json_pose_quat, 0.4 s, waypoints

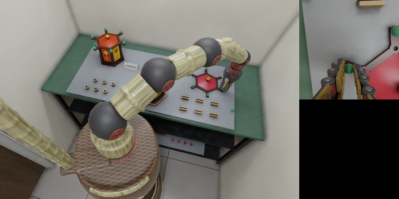R 360 -713 50, 0 0 -100, 41 91 1, 15. Base. Camera -259 -82 1039, 52 -11 -84, -19 -98 2
{"arm": {"position": [0.360, -0.713, 0.050], "rotation": [0.000, 0.207, 0.978, 0.003], "gripper": 0.015}, "base": [0.000, 0.000, 0.000]}

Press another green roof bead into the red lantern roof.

{"arm": {"position": [0.359, -0.711, 0.040], "rotation": [0.001, 0.207, 0.978, 0.002], "gripper": 0.000}}
